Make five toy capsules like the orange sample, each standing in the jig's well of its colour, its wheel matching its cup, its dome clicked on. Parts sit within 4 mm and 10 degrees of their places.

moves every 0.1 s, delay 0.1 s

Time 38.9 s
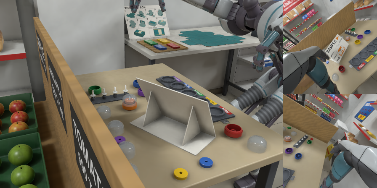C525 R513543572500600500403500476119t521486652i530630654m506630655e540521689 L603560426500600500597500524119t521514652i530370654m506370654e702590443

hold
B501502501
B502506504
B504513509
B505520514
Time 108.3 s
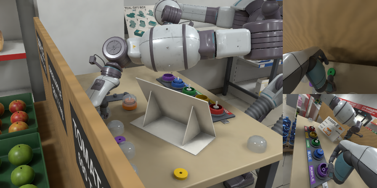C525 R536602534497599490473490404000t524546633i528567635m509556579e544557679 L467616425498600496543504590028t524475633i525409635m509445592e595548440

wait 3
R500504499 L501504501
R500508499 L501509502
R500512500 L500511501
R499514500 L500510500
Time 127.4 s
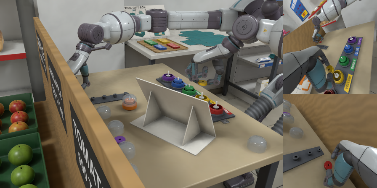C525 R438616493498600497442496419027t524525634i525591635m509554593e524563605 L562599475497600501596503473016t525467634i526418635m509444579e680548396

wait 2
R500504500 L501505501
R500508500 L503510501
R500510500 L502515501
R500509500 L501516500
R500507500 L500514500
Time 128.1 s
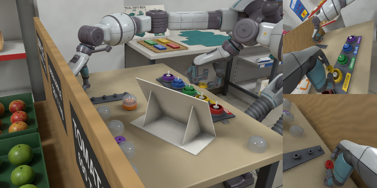C525 R438619493498600497442496419027t524525634i525591635m509554593e524565605 L563603475497600501596503473016t525467634i526418635m509444579e680550396

R500505500 L500511500
R500502500 L500508500e501499499
L500506500
L500504500
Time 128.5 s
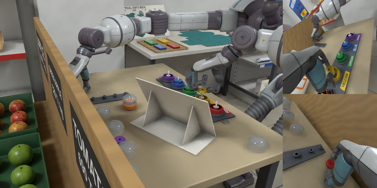C525 R438621493498600497442496419027t524525633i525591635m509554593e524565605 L563607475497600501596503473016t525467634i526418635m509444579e680551396

Rt501500500 L500504500
L500503500
hold
hold
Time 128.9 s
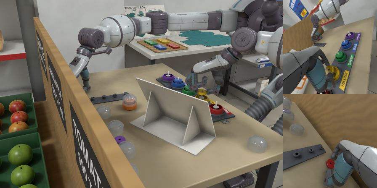C525 R438621493498600497442497419026t524525633i525591635m509554593e524565605 L563609475497600501596503473016t525467634i526418635m509444579e680551396

hold
Rt500504500i500496500 L500504499
R500502500t500507500i501493500 L500507499t501490496i502510497
Rt500510500i501490500 L500508500t500496499i500503499
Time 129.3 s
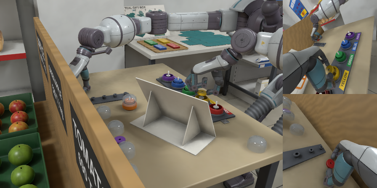C525 R438621493498600497442497419024t524527633i525589635m509554593e524565605 L563610475497600501596503473016t525467634i526418635m509444579e680552396

Rt500510500i501489500 L500507500t500501500i500499500
Rt500505500i500498500 L500505500
Rt501499499i501496498m500500499 L500503500t500501500
R500502500t501504497i502492496m500500496 Lt500501500i500500499
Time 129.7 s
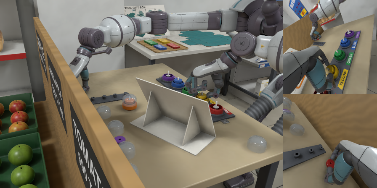C525 R438621493498600497442496419016t524533634i525584636m509554593e524566605 L563612475497600501596503473018t524469634i526416635m509444579e680553396

R500501500t501509496i502487494 L499500500t500504500i499498499
R500500500m500500496 L499495500t500508501i499492500m500501504
Rt501513496i502486495m500500496 L500489500t500507499i499492500m500500507
R499499500m500500496 L500481500t500502499i499495500m500500507
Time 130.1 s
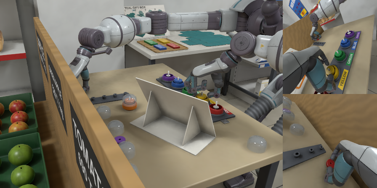C525 R438621493498600497442496419015t524533633i526582635m509554588e524566605 L563610475497600501596503473028t524476634i525410635m509445582e680552396

Rm500500496 L500475500i500499500m500500508
R500499500m500500496 L500477500m500501506
R500499500 L500485500m500501506e502492500
R500499500m500500496 L500493500
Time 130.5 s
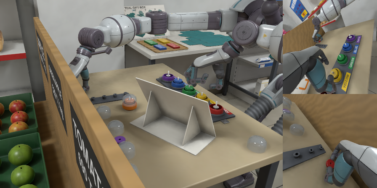C525 R438621493498600497442496419015t524533633i526582635m509554583e524565605 L563602475497600501596503473027t524475633i525409635m509445590e681550396

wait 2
Rm500502498
hold
Lt500502504i500496506m500500505
Lt500512515i500484516m498494527
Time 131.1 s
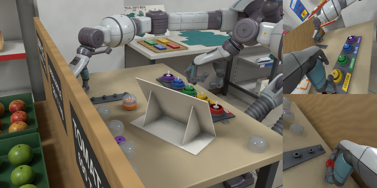C525 R438621493498600497442496419015t525533633i526582635m509556579e524565605 L563601475497600501596503473027t524475633i525409635m509446593e681549396

Lt500526520i502470519m497465553
Lt500533514i504471512m498435554
Lt499526505i504480503m500438534
Lt497514499i504491499m499457510
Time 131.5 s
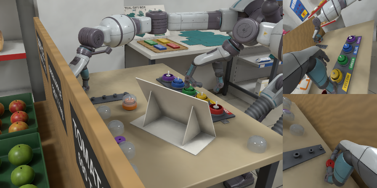C525 R438621493498600497442496419015t525533633i526582635m509556578e524565605 L563601475497600501596503473080t524498653i526379655m507417645e681549396

Lt497506498i502496499m499479500
Lt498503499
hold
hold
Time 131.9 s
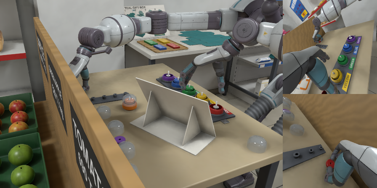C525 R438621493498600497442496419015t525533633i526582635m509556578e524565605 L563601475497600501596503473119t521514652i530372654m505370654e681549396

hold
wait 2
R501496500 L499495499t500495501i500502500m500502500
R504491499 L499488498i500505500m500506500
R513485496e500488508 L497478495500499500500t500494501i500504500
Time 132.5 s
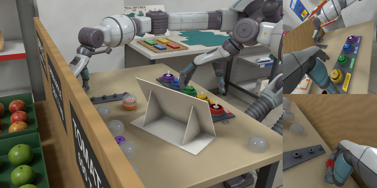C525 R438620493498600497442496419015t525533633i526582636m509556578e524564606 L563600475497600501596503473119t521512652i530375655m505371654e681548396

R524482493 L493469490500498500500t500493501i500501499m500506500
R535481490 L487463481500496500500t500493500i500501498m500506500
R544483488 L481462472500494500500i500502498m500506500e497486502
R548484486 L476465464500493500500t500496500i500495498m500506500e494486503
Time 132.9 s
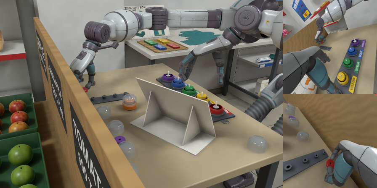C525 R450612490497600497442496419015t525533633i526582636m509556578e523558612 L559587469497600501597503477102t521503653i529382657m506379654e680544397

R551485485 L473470460500492499500t500495500i500489498m500506500e492489502
R551486485 L471476457500491499500t500495500m500505500e489492502
R552487485 L470480455500491500500t500497500i500502500m500501500e487492503
R552488485 L469485454499491500500t500491501i500512502m500502501e486493503
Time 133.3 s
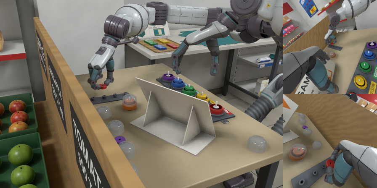C525 R471606484497600497442496419015t525533633i526582636m509556578e524553616 L548575452498600502599502489098t522498653i529373654m506386654e676540398

R552489485e501487499 L469488453499490500500t500497500i500504500m500503500e484495503
R551489485e501486496 L468491453499490500500t500496500i500503500m500505500e482496503
R552490485e501488494 L468494453499490500500t500498500i500503499m500505500e479496504
R553491485e501490491 L467497453499490500500t500497500i500508500m500505500e478495505
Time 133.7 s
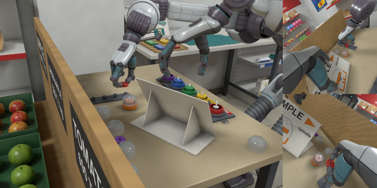C525 R490602479497600497442496419015t525533633i526582636m509556578e524549616 L536570435498600502600502501089t522493653i529380655m506388654e670538399

R553491485e501490490 L467500452498490500500t500497500i500510500m500505500
R552491485e501490487 L468503452498490501500t500497500i500510500m500505500
R552491485e502489484 L468506452498490501500t500497500i500511500m500505500
R553492485e502489480 L468511452499490500500t500497500i500504500m500505500
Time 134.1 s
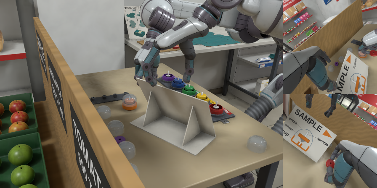C525 R515598473497600497442496419015t525533633i526582636m509556578e525543610 L521570413499600501599501517075t522489653i529393655m506395654e658537402

R553491484e503487478 L468512454499490500500t500497500i500504500m500503500
R553498486e502493477 L470523455499491500500t499500500i500501500m500501500
R551493484e504489474 L469522456498491501500t500494500i500506500m500502500
R553496485e504490474 L473531459498491500500t500500499i500501500m500501500
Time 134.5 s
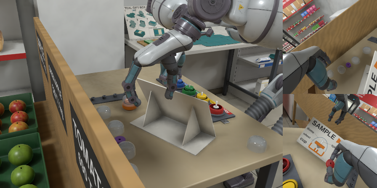C525 R537595466497600497442496419015t525533633i526582636m509556578e526539600 L508576393500600502596499530069t521487653i529398655m506398654e645539405

R553495485e505490472 L475536463498492501500t500496500i500502500m500502500
R553497486e506493469 L479543469498494501500t500501500i501498500m500499500
R551501486501499499500e507494468 L484549476498495501500
R542505488e507496471 L489547485
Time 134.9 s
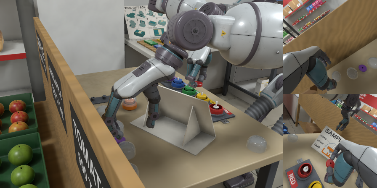C525 R559594460497600497442496419015t525533633i526582636m509556578e529535588 L498591379500600501592499539065t521484653i530400655m506399655e634546409

R532509491e505501477 L495540492499498500500
R518511495e503504485 L498527498
R507511499 L499518500
R501506500 L499508501499500501500
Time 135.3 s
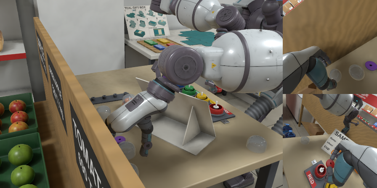C525 R570598457498600498442497419015t525533633i526582636m509556578e530536581 L496605376501600501591499542066t521485653i530399655m506399654e632551409

hold
L501501500
R500500500
hold
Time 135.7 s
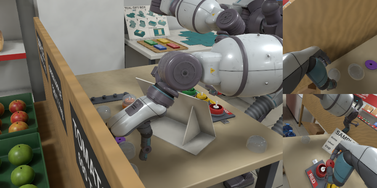C525 R570599457498600497442497418015t525533633i526582636m509556578e530537581 L496607376500600500591500542066t521485653i530399655m506399654e633551409

hold
R502505500 L500505501
R504510500 L500510501
R503515500 L500515500
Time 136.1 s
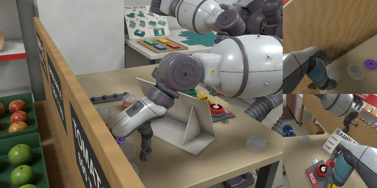C525 R571601457498600497442497418015t525533633i526582636m509556578e530538580 L496609376500600500591500542066t521485653i530399655m506399654e633552409

R501516500 L500516500
R500514500 L500514500
R500510500e500504498 L500510500t500498500i500502500m500502500
R500507500e500502499 L500506500t500495500i500505500m500505500
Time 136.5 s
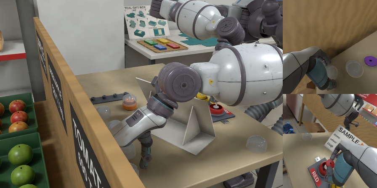C525 R571606457498600498442497418015t525533633i526582636m509556578e529541580 L496614376500600500591500542066t521485653i530399655m506399654e633555409

R500506500e500503499 L500504500t500491500i500509500m500509500
R500505500e500503499 L500501500t500489500i500510500m500511500
R500505500e500502499 Lt500489500i500511500m500511500
R500503500 Lt500501500i500501500m500503500
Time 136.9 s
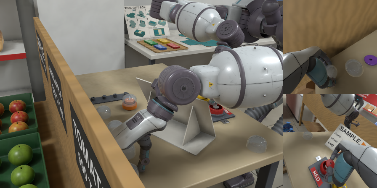C525 R571609457498600498442497418015t525533633i526582636m509556578e529542579 L496615376500600500591500542050t521478654i530407655m506408655e633555409

L500501500t501493499i499505499m500501499
Lt501483496i499510497m500503498
Lt502475495i499515497m500506498
Lt501478495i500514497
R500504500t500511496 Lt501479496i500515497m501508498
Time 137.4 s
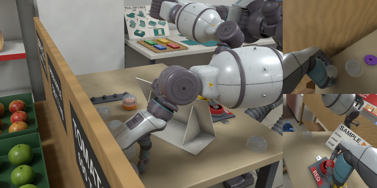C525 R571609457498600497442497418015t525533633i526582636m509556578e529542579 L496616376500600500591500542047t522476653i530409655m505409654e633555409

R500507501t500508497i502490496 Lt501481496
R500508501t500503499i501496499
R499506500t500499500i500501500 Lt501482497i499513498m500507499
R499505500
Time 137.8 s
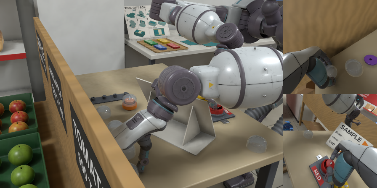C525 R571611457498600497442497418016t524533633i526582636m509556578e529544579 L496616376500600500591500542046t521475653i530409654m506409654e633555409

Rt500499500 Lt501482497
R500501500t500499500i500500499
R500499500t500496500i499503499 Lt501482497
R500496500t500492501i499508500m500499504
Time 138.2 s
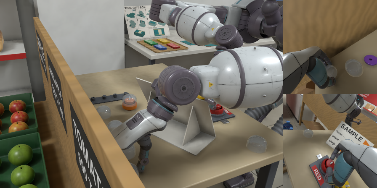C525 R571612457498600497442497418018t524531634i526584636m509556578e529545579 L496615376500600500591500542046t521476653i530409655m506410655e633555409

R500491500t500492500i499508500m500498509
R500483500t500497500i500504500m500498509e502487501
R500477500t500501499m500499509
R500479499m500500506
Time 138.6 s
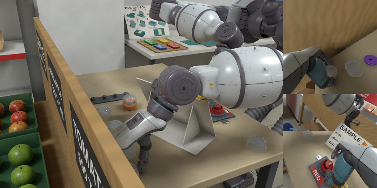C525 R571607457498600497442497418028t524524634i525591635m509554587e529540580 L496615376500600500591500542046t521476653i530409655m506410655e633555409

R501488500500500500500
R500494500
Rm500500501
hold
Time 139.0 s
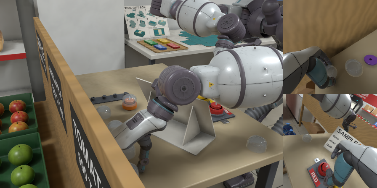C525 R571603457498600497442496418026t524525633i525591635m509554592e530539580 L496615376500600500591500542046t521476653i530410655m506410655e633555409

hold
Rt500500501i499501502m500500501
Rt500494509i499509511m499502514
Rt501480519i501524519m498515539
Rt501469518i504531516m497549557
Rt500469509i505525507m498566547
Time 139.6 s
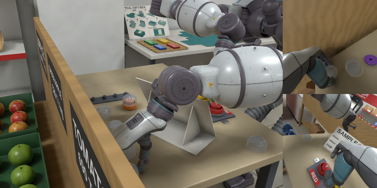C525 R571603457498600497442497418050t525514648i524609652m507559619e530539580 L496615376500600500591500542046t521476653i530410655m506410655e633555409

Rt497481501i505512500m499555522
Ri503506499m500530503
Rt497496499m500516499
hold
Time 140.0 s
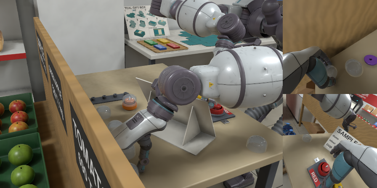C525 R571603457498600497442497418116t522489652i530628654m506623654e530539580 L496615376500600500591500542046t521476653i530410655m506410655e633555409

Ri500501500
Rt500499500
hold
hold
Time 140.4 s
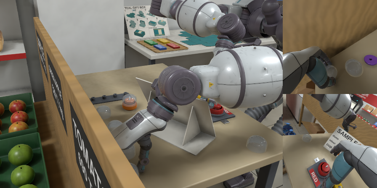C525 R571603457498600497442497418119t521486652i530629654m506630654e530539580 L496615376500600500591500542046t521476653i530410655m506410655e633555409

R501499496t500508502i500497501m500496501 L500498500
R503499491t500506502i500494501m500493501 L500496500
R507498483500499500500t500508501i500491500m500490500 L502491499500501500500
R510498476500497500500t500505500i500491500m500489500e507498477 L505488497
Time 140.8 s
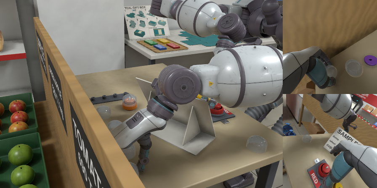C525 R572602455498600497442497418112t521492653i530623656m506625655e531539577 L496614376500600500591500542046t521476653i530410655m506410655e633554409

R514497467501496500500m500496500e511497468 L510484495500502500500
R516497460501496500500t500503500i500500499m500496500e513498463 L515482494500503500500
R518497455500496499500t500504500i500498500m500495500e516499459 L519478492500505500500
R519498454500495500500t500506500i500496500m500496500 L522477491501505500500
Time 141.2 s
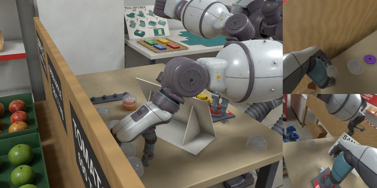C525 R578601441499600499447498415100t522497653i530617655m506618655e536538562 L501607374500600500592501538046t521476653i530410655m506410655e639552406

R519498453500495500500t500504500m500495500 L523476490501505500500
R519500453500495500500t500504500i500496500m500495500e522505460 L523476490500506499500e519492493
R518502454500496499500t500504500i500496500m500495500e524504462 L521479491500505499500e517492494
R517504458499496500500t500505500m500495500 L518482493501504500500e515494495
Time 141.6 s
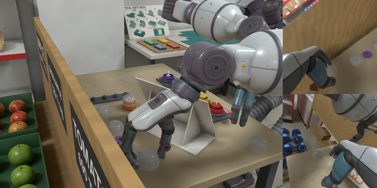C525 R586601421499600500453500412088t522503653i530612655m506611655e546540545 L511597370500600499595500530046t521476653i530410655m506410655e648549403

R514509466499497500500i500496500m500495500 L515486494501504500500e511495496
R509513476499498500500t500505500i500495500m500495500 L512489495
R504513488499499500500i500496500m500495500 L507493497500502499500
R501510496t500504500i500496500m500495500 L504496499
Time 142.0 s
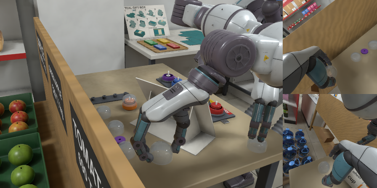C525 R591604409500600501456501410079t522507653i530608655m506606655e552543536 L516592368499600500596501526046t521476653i530410655m506410655e652548402

R500505500t500504500i500496500m500497500
Rt500504500i500496500 L501499500
Rt500504500
R500501500t500501500m500499500
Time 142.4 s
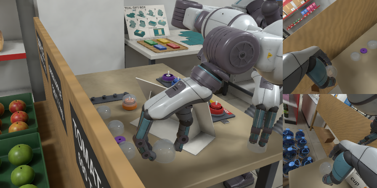C525 R591607408500600500457500410070t522512653i530603655m506602655e552545535 L517591368500600500597500525046t521476653i530410655m506410655e652548401

Rt500507499i500496499m500497499
Rt499500500i500500499m500499500
Rt499500500m500501500
Rt500498500i500502500
